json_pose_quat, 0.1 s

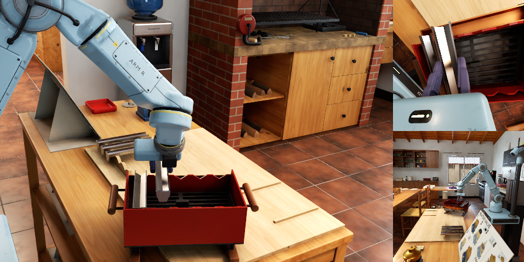R 532 15 184, 19 42 -89, 92 -40 0, 29. Base. Camera 123 -796 657, 47 79 -38, 87 -50 4
{"arm": {"position": [0.532, 0.015, 0.184], "rotation": [0.130, -0.814, -0.531, -0.199], "gripper": 0.029}, "base": [0.000, 0.000, 0.000]}

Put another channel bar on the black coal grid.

{"arm": {"position": [0.532, 0.015, 0.176], "rotation": [0.130, -0.814, -0.530, -0.199], "gripper": 0.000}}
